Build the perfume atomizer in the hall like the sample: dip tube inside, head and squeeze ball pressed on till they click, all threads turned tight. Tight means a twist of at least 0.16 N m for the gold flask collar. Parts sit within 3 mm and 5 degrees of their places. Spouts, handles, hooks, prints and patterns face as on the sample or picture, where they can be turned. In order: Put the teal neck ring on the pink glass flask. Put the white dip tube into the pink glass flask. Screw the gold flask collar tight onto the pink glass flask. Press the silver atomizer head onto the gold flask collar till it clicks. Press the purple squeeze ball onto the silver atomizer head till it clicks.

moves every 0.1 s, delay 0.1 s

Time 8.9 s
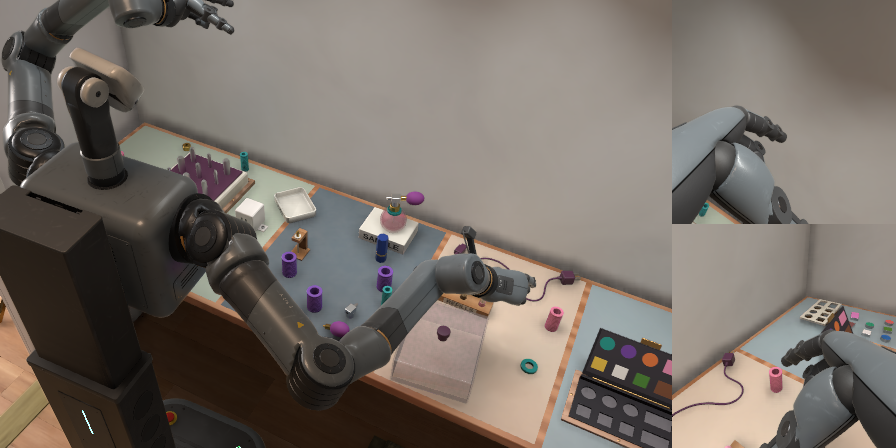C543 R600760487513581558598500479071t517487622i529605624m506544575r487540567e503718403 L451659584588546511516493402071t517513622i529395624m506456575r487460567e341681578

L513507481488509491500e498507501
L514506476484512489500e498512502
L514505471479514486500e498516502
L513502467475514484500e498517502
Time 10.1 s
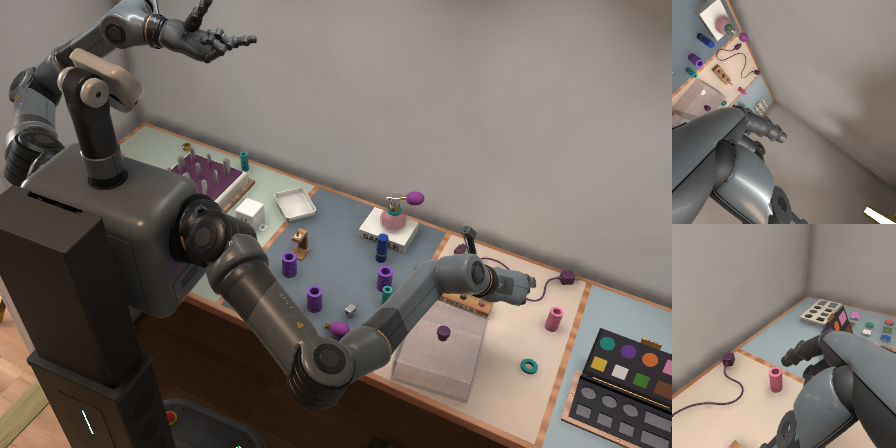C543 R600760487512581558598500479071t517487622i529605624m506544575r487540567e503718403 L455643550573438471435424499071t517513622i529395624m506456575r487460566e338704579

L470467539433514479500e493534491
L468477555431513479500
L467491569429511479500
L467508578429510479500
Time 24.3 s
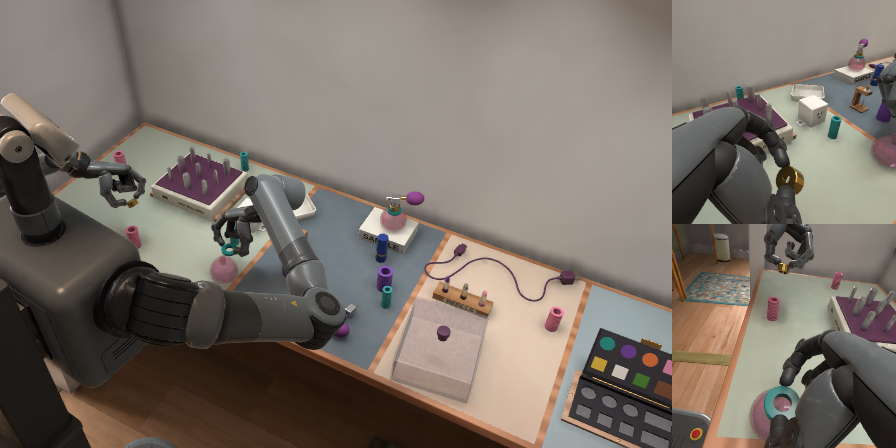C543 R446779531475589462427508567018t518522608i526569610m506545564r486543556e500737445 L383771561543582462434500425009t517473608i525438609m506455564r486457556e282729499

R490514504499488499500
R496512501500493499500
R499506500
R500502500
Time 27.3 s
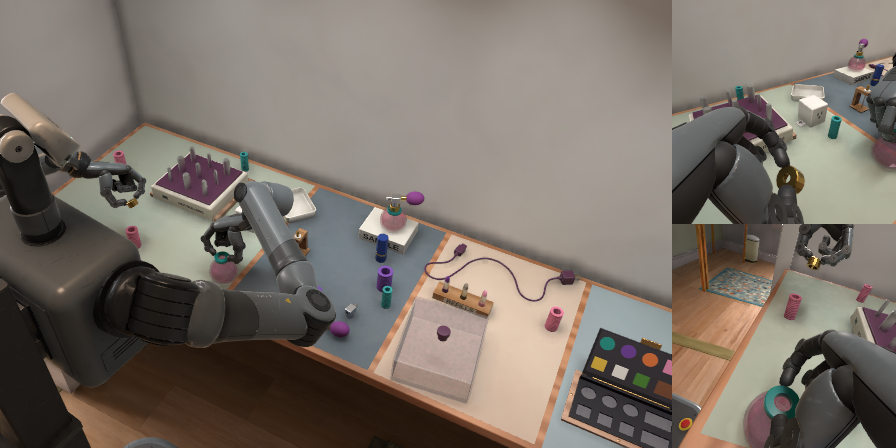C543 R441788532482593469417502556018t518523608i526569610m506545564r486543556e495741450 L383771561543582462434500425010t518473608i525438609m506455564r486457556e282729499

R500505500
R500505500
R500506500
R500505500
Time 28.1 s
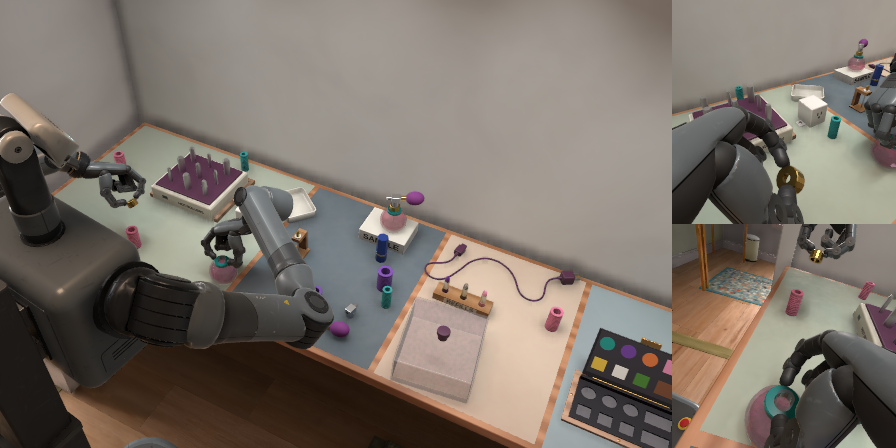C543 R441791532481593469417502556018t518523608i526569610m506545564r486543556e494742450 L383771561543582462434500425010t518473608i525438609m506455564r486457556e282729499

hold
hold
hold
R501500500t500505499i499493498
R501500500500499500500t499500500i500499500
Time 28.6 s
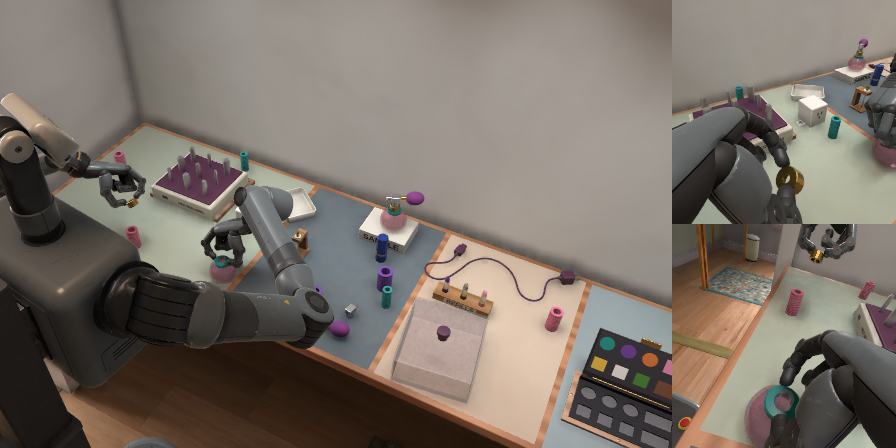C543 R441791532481593469417502556018t518523608i526569610m506545564r486543556e494742450 L383771561543582462434500425009t517473608i525438609m506455564r486457556e282729499

Rt500499500i500501500
Rt500498500i500502500
Rt500497500i500503500
R500498500t500495500i500506500m500499502r500499502
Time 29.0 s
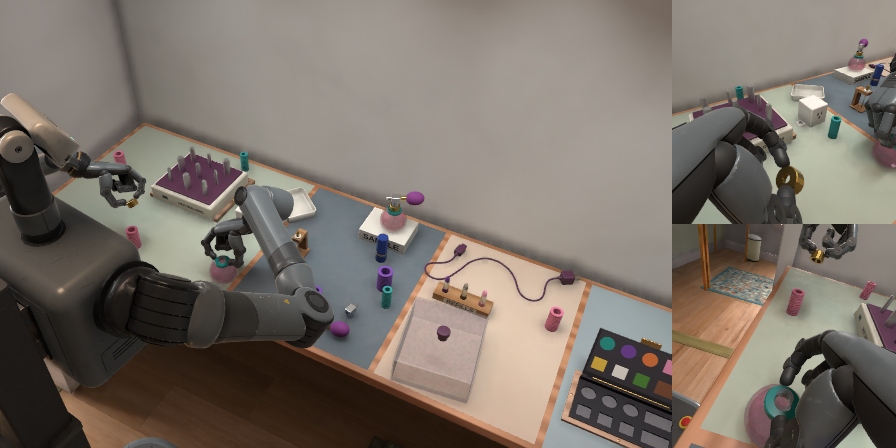C543 R441791532482593469417502555020t517521608i526570610m506545564r486543556e494742450 L383771561543582462434500425009t517473608i525438609m506455564r486457556e282729499

R500489500t500493501i501509500m500500506r500498506
R501478501500501500500i501507500m500498507r500497506
R501474502500504500500m500499507r500498507
R502476502500507500500m500500505r500499505
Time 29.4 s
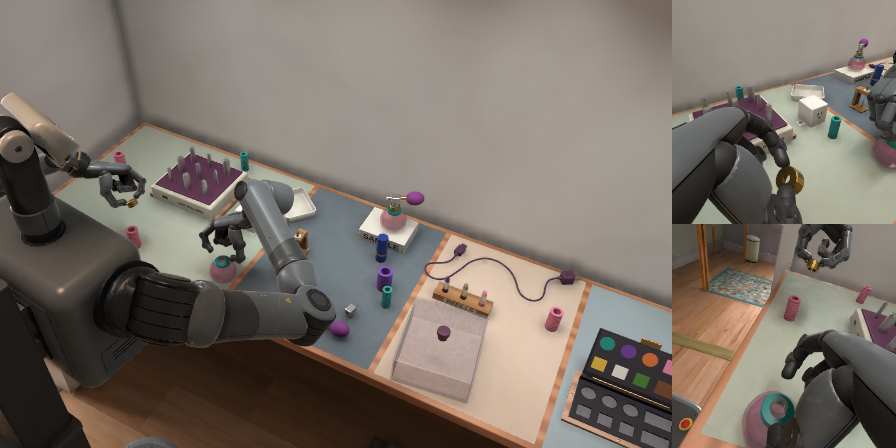C543 R441785533481593469417502556030t517514609i527579610m506543570r487540562e495740450 L383771561543582462434500425009t517473608i525438609m506455564r486457556e282729499

R506482502499512500500
R510487502498517500500m500501502r500500502
R513492503498519500500
R515495504498519500500m500500501
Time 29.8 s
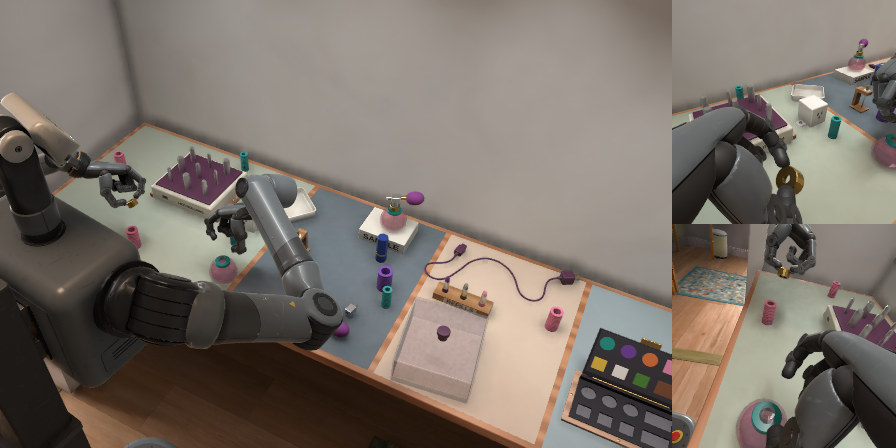C543 R444778534476593472430503572031t517514609i527579610m506544574r487540566e499738446 L383771561543582462434500425009t517473608i525438609m506455564r486457556e282729499

R515498504498519500500
R516499504498519500500
R516499504498519500500
R516500503499519500500
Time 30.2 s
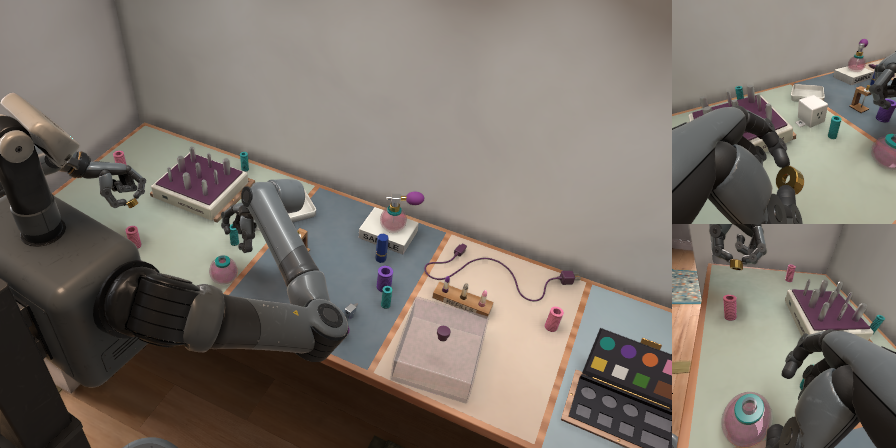C543 R451777536468592477453506588031t517514609i527579610m506544575r487540567e501738440 L383771561543582462434500425009t517473608i525438609m506455564r486457556e282729499

R516501503499519500500
R516501503498519501500
R516500504499519501500
R516501504499519501500
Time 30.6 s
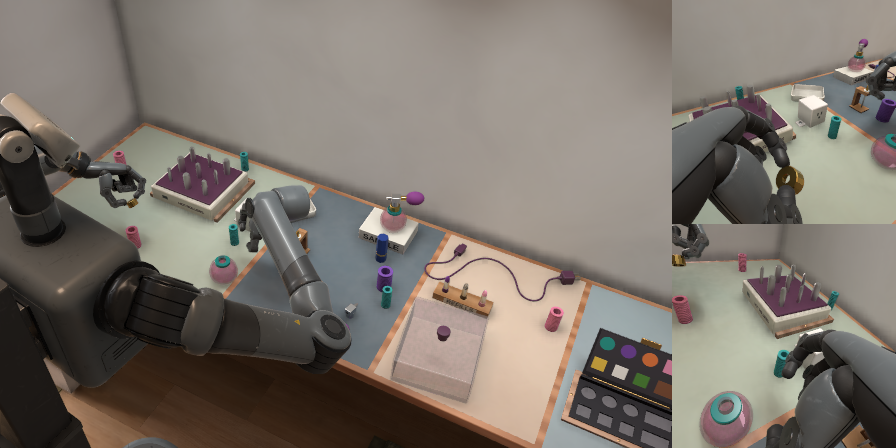C543 R457777538462591485480508598031t517514609i527579610m506544575r487540567e502739434 L383771561543582462434500425009t517473608i525438609m506455564r486457556e282729499

R516501503499519501500
R516501503498519501500
R515501503499519501500
R515501503499519501500
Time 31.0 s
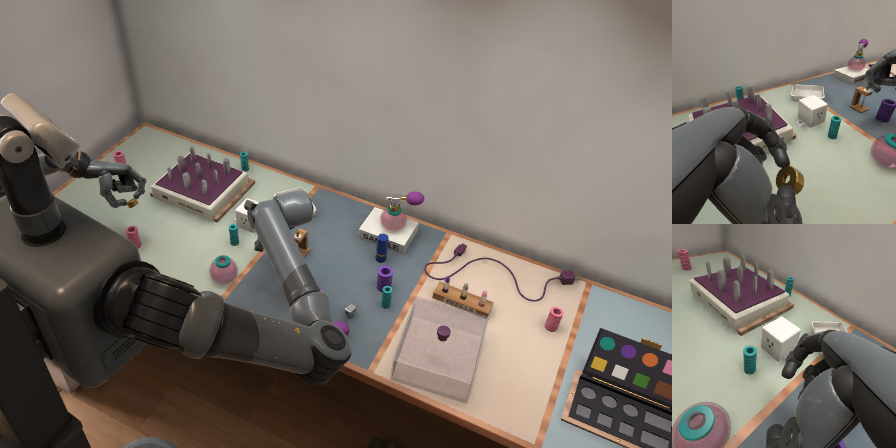C543 R464777539457590495508510599031t517514609i527579610m506544575r487540567e502740429 L383771561543582462434500425009t517473608i525438609m506455564r486457556e282729499

R515501503499519501500
R516500504499519501500
R516500504499519501500
R515500503499519501500
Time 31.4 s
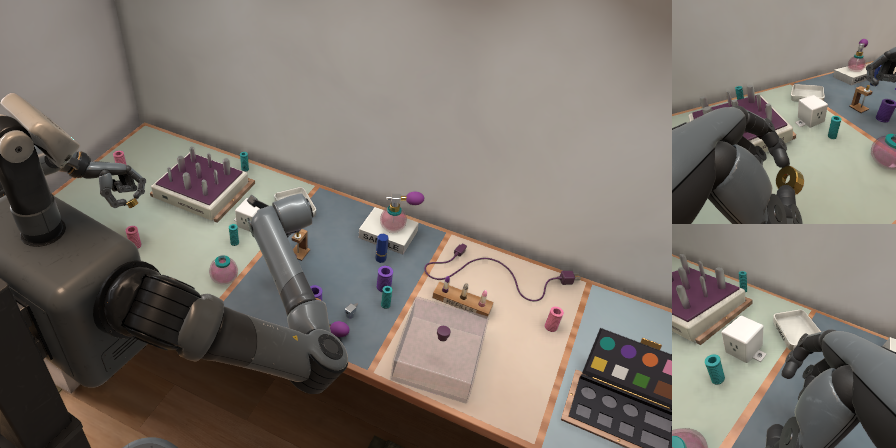C543 R471777541456589506536511593031t517514609i527579610m506544575r487540567e501743426 L383771561543582462434500425009t517473608i525438609m506455564r486457556e282729499

R514500503500519501500
R515499503500519501500
R515499503499519501500
R515499503499519501500
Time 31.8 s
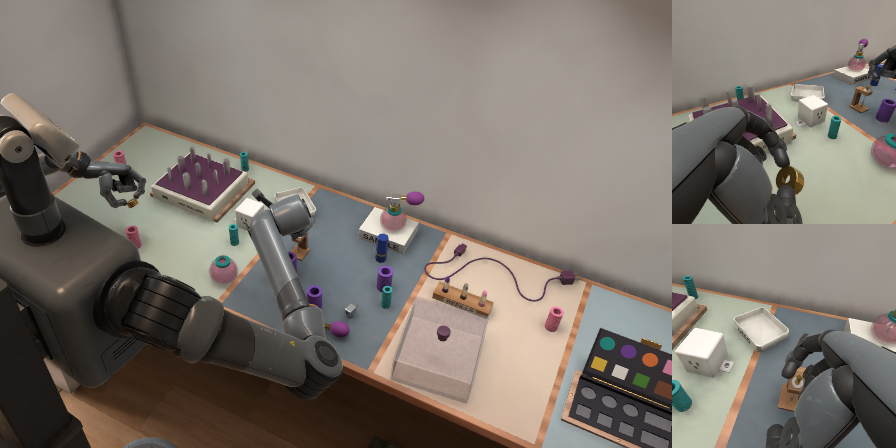C543 R478777543457589518560513579031t517514609i527579610m506544575r487540567e498746425 L383771561543582462434500425009t517473608i525438609m506455564r486457556e282729499

R515499504500519501500
R514499504500519502500e496505504
R514499503500519502500
R515498503500519501500
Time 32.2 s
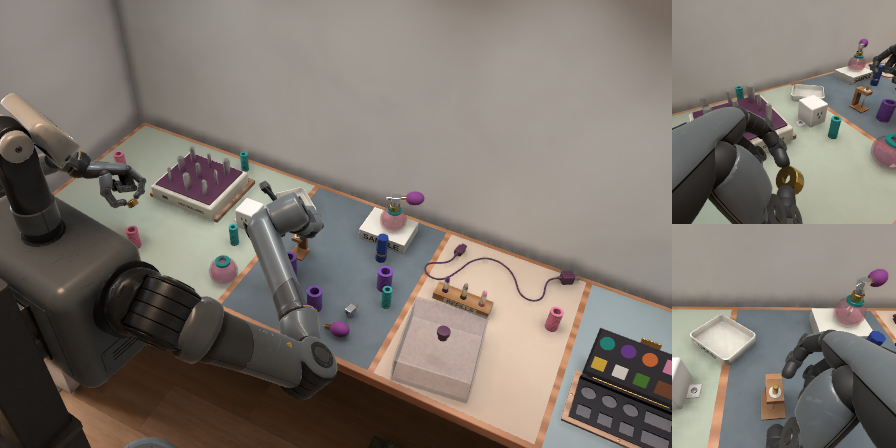C543 R484776545461587529579515559031t517514609i527579610m506544575r487540567e496749427 L383771561543582462434500425009t517473608i525438609m506455564r486457556e282729499

R514498503500518501500
R512498503501516501500
R509499503501512501500
R507500502500509500500
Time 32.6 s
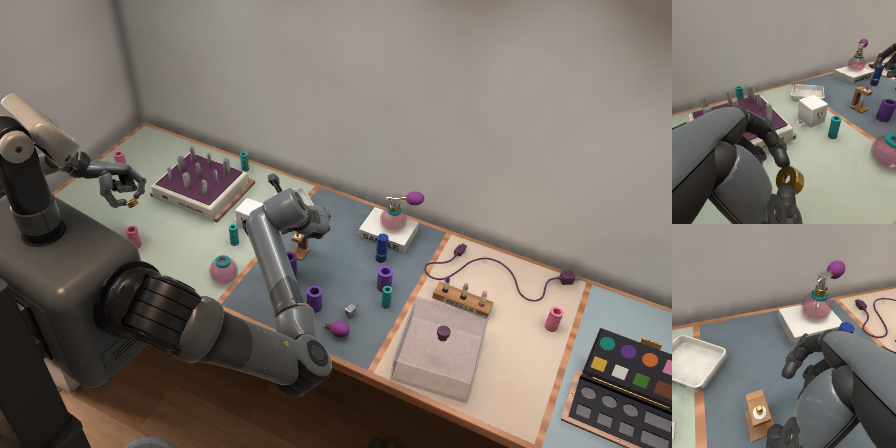C543 R490775547468586539591517537031t517514609i527579610m506544575r487540567e494751430 L383771561543582462434500425009t517473608i525438609m506455564r486457556e282729499

R503499501500505500500
hold
hold
R496508504t500503499i500497499
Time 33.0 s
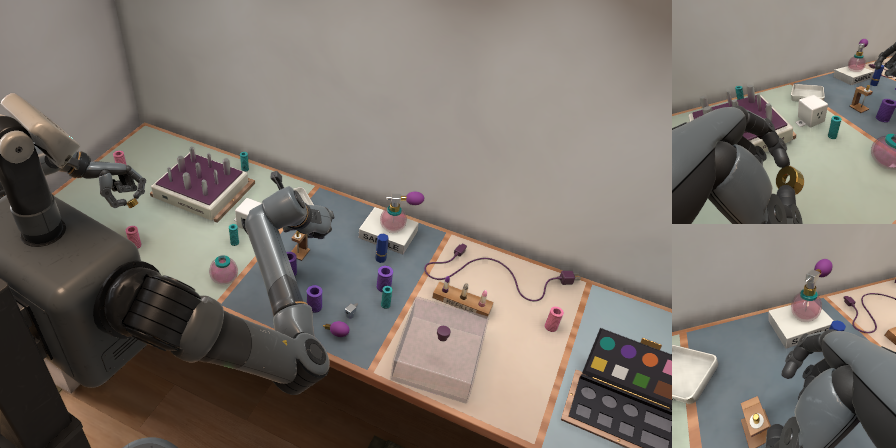C543 R491775547470586541593517531031t517514609i527579610m506544575r487540567e493752431 L383771561543582462434500425009t517473608i525438609m506455564r486457556e282729499

R493517509500500499500t500508499i499491499
R491522511t500512499i499488499
R492522510t500511500i499490500
R494519507t500501499i500499499
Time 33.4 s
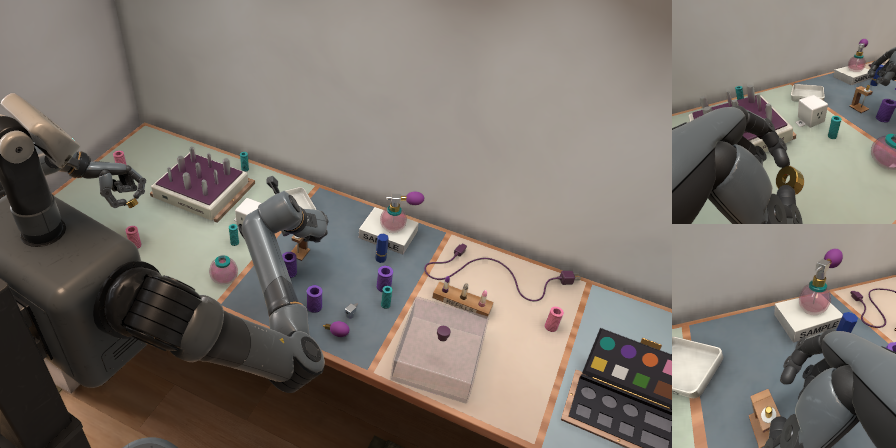C543 R488782551471587541593517531018t517523608i526569609m506544575r487540567e490754434 L383771561543582462434500425009t517473608i525438609m506455564r486457556e282729499

R496513504t500495500i500499500e498500503
R498507502t500498500i500498500
Rt500502500
Rt500504500
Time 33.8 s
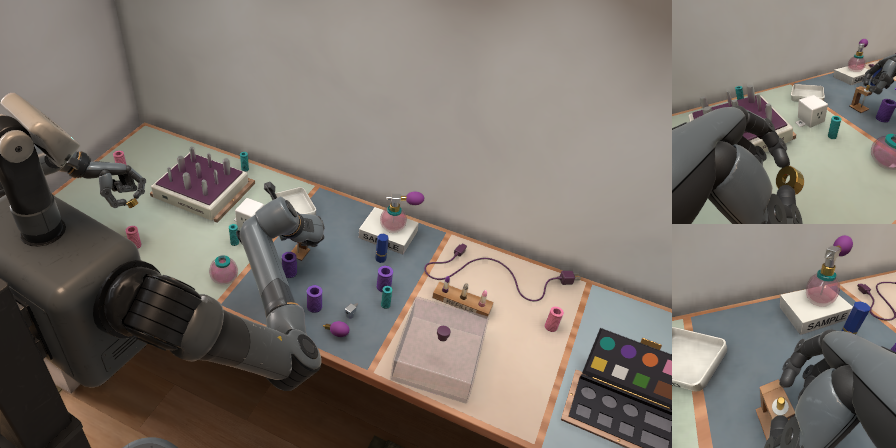C543 R487787553471587541593516532017t517522608i526566609m506544575r487540567e489755435 L383771561543582462434500425009t517473608i525438609m506455564r486457556e282729499

Rt500501499
Rt501504499i500496499m500500498r500501498
R500500499t500504500i500495500m500500501r500501500
R499501499m500500501r500500501
Rt500503500i500496500m500500501
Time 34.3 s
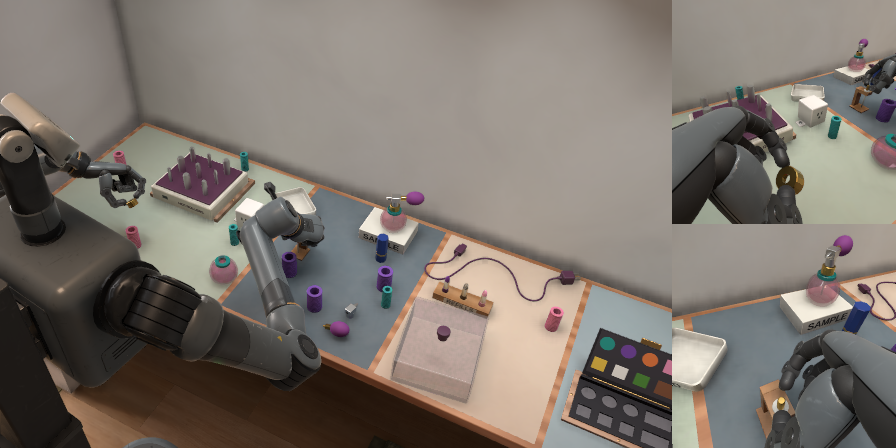C543 R487787553471587541593516532010t518527607i525562608m506544574r487541565e489755435 L383771561543582462434500425009t517473608i525438609m506455564r486457556e282729499

Rt500503500i500495500
Rt500503500i500495500
Rt500503500i500495500
Rt500504500i500495500
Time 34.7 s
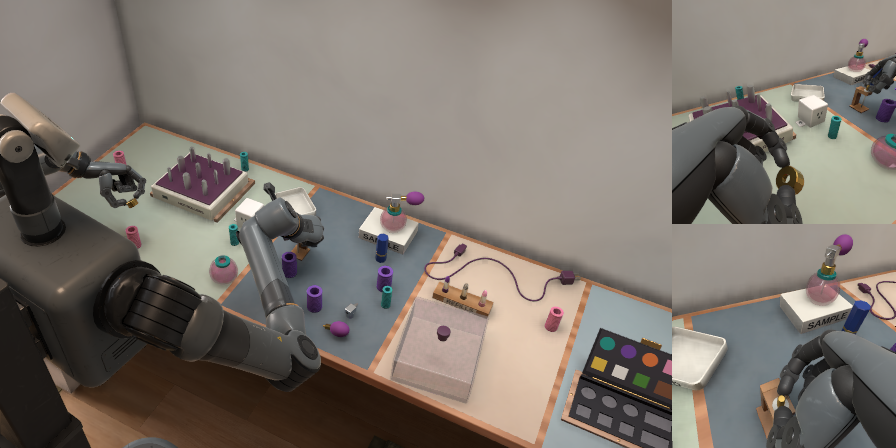C543 R486787552471587541593516532003t518531608i525557609m506544575r487540567e489755435 L383771561543582462434500425009t517473608i525438609m506455564r486457556e282729499

Rt500504500i500495500
Rt500504500
Rt500501499i500499499
R500498500t501503498i500497497m500500498r500500498
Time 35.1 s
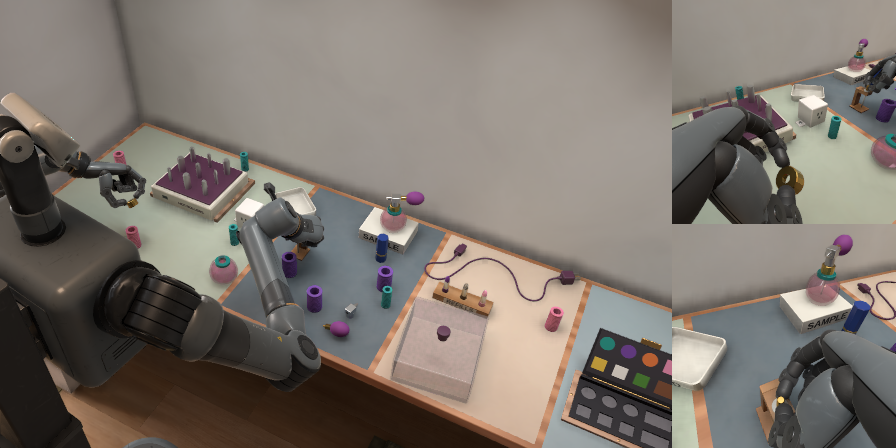C543 R487787552471587541593516531000t517534608i524553610m506544575r487540567e489755435 L383771561543582462434500425009t517473608i525438609m506455564r486457556e282729499

R500489500t501505497i500494496m500500497r500500497
R500478500m500500497
R499467500t501506498i500493497m500500497r500500497
R498461500500499500500m500500497r500500497
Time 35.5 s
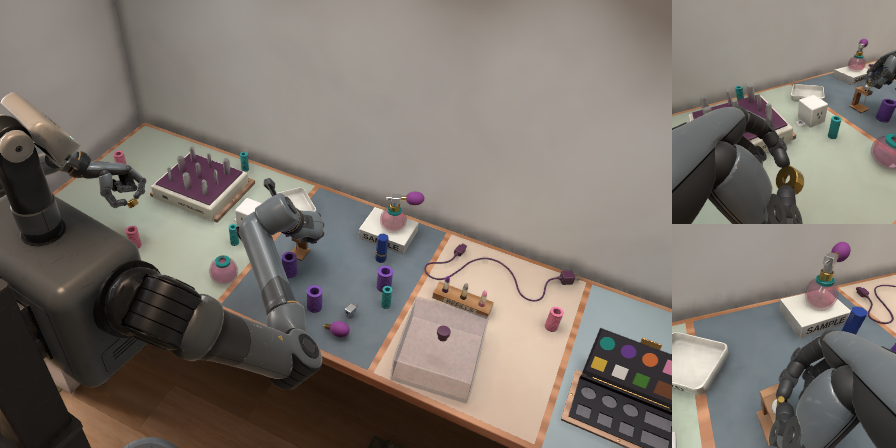C543 R487783552471587541594516531000t517534607i524552609m506544572r487540564e489754435 L383771561543582462434500425009t517473608i525438609m506455564r486457556e282729499

R496462498500494500500m500500497r500500497
R491469496499489500500m500500497r500500497e511489500
R483482492499485500500e510492495
R475492489500483500500m500500497r500500497e506497490
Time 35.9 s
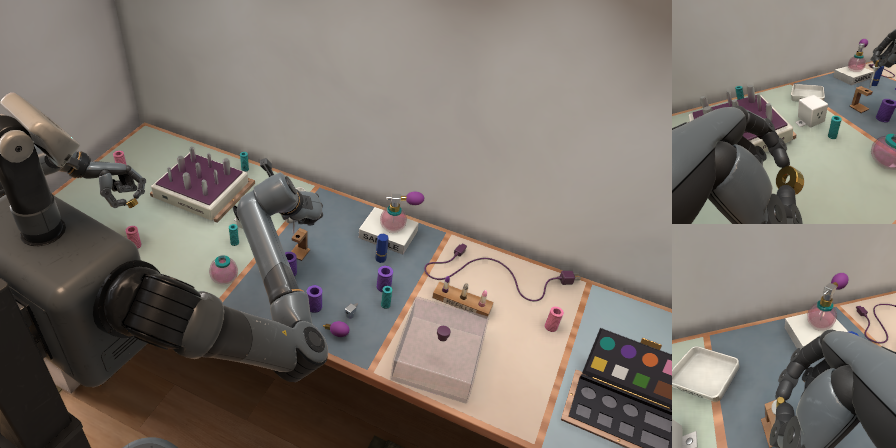C543 R484768552468587538591516539000t517534608i524552609m506544569r487540561e493750437 L383771561543582462434500425009t517473608i525438609m506455564r486457556e282729499

R472498487500482500500
R471500487500482500500m500500497r500501498
R471501488500482501500
R471500488500482501500
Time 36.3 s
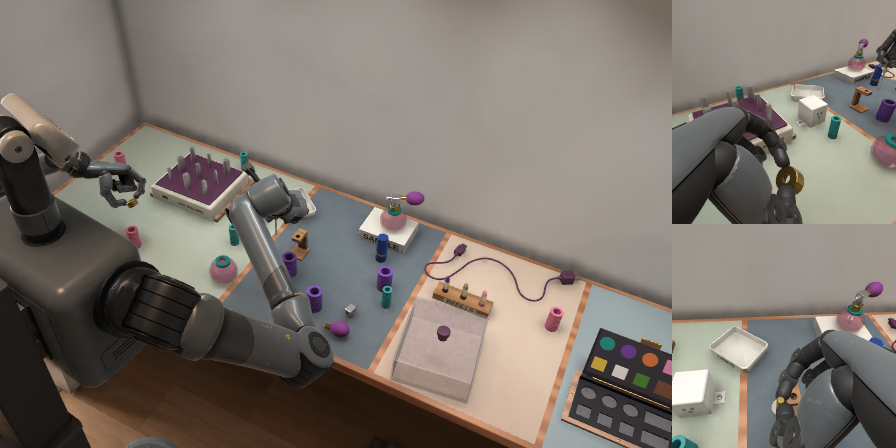C543 R473766546460587529578516561000t517534608i524552609m506544566r487540558e495750432 L383771561543582462434500425009t517473608i525438609m506455564r486457556e282729499

R472499488500482500500m500501498r500501499
R472498488500482500500
R471496488499482501500
R471496488499482501500
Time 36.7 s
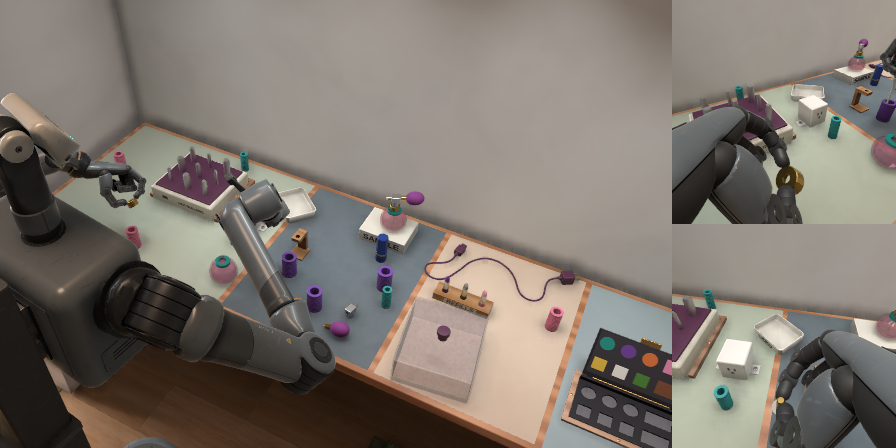C543 R460765541454587517559516579000t517534608i524552609m506545563r487542557e495749430 L383771561543582462434500425009t517473608i525438609m506455564r486457556e282729499

R472496488500482500500
R472497488500482500500
R474501489500483501500e503496501
R478506491500485501500
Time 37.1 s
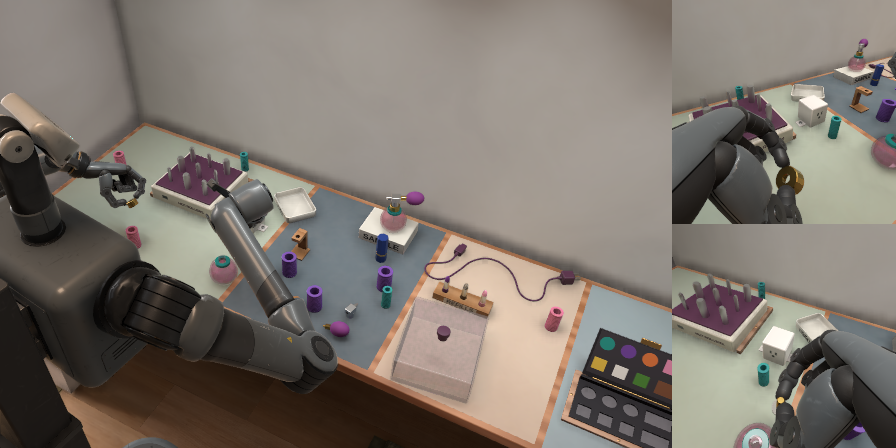C543 R448764535451587504536516592000t517534608i524552609m506545563r487542557e496748430 L383771561543582462434500425009t517473608i525438609m506455564r486457556e282729499

R487510494500489500500
R495511498500493500500
R499508499
hold
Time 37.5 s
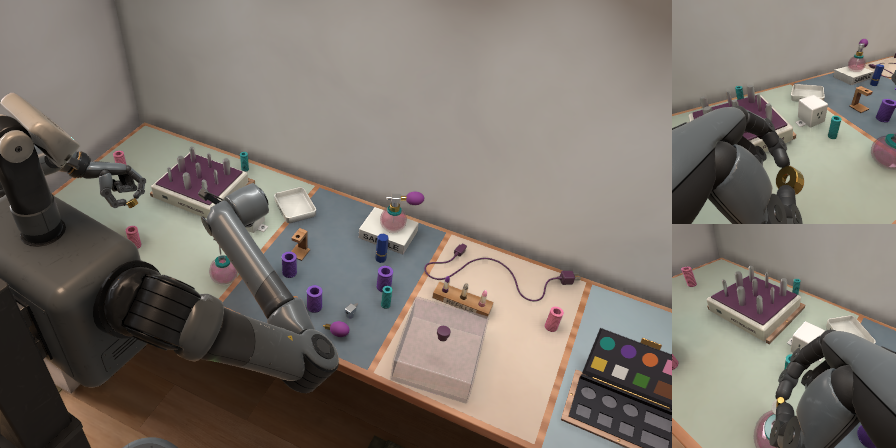C543 R442767532451587496520516597000t517534608i524552609m506545563r487542557e497748430 L383771561543582462434500425009t517473608i525438609m506455564r486457556e282729499

hold
R500500500
hold
R501503501502500501500
R501506502505500501500
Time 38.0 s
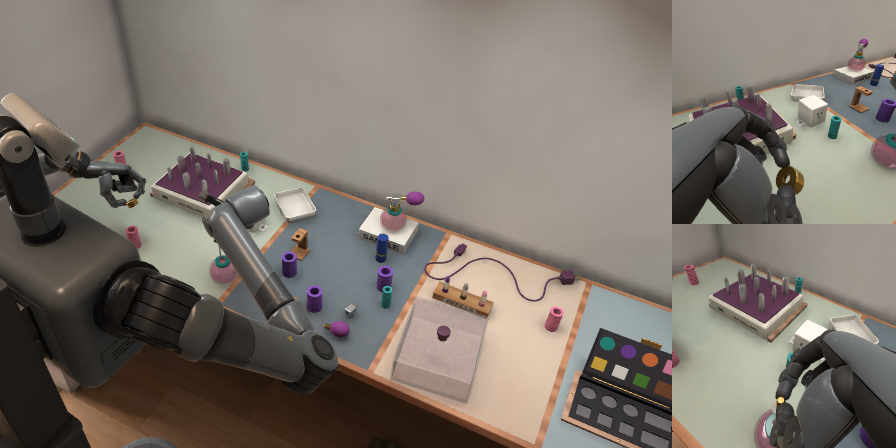C543 R442768532451587495519516597000t517534608i524552609m506545563r487542557e497748429 L383771561543582462434500425009t517473608i525438609m506455564r486457556e282729499

R501508501
R501508501502500500500
R501509501501500500500
R500509500
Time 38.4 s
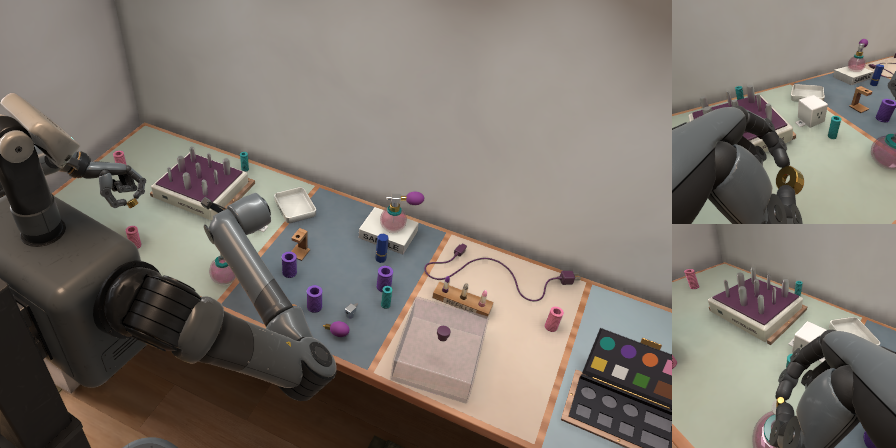C543 R442771533450587499519512597000t517534608i524552609m506545563r487542557e496750427 L383771561543582462434500425009t517473608i525438609m506455564r486457556e282729499

R499513500
R499517500
R500520500
R501521500
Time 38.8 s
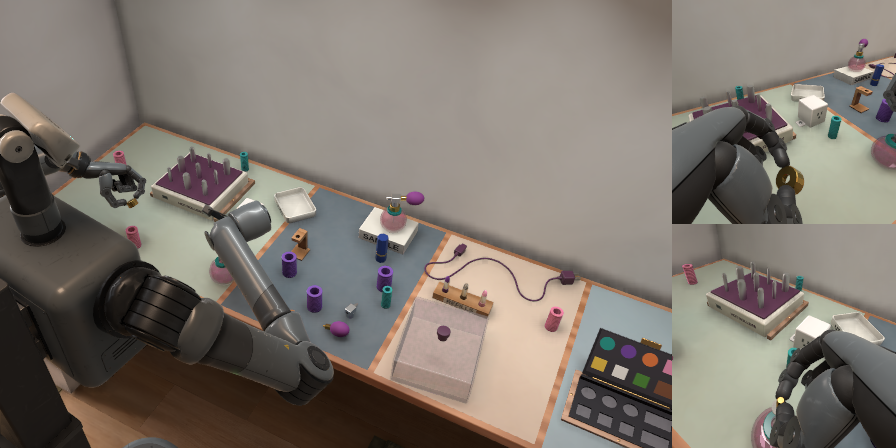C543 R442777533450587500519511598000t517534608i524552609m506545563r487542557e494751425 L383771561543582462434500425009t517473608i525438609m506455564r486457556e282729499

R500517500i500493495r500501500
R500512499
R500509499
R500508500
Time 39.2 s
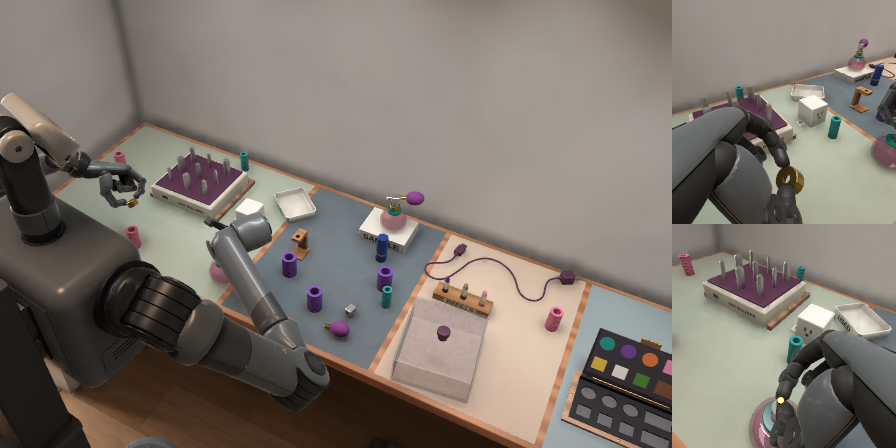C543 R442784533450586500519511598000t517534608i524552609m506545563r486543557e493753424 L383771561543582462434500425009t517473608i525438609m506455564r486457556e282729499

R500505500
hold
hold
Rt501503499i500497498
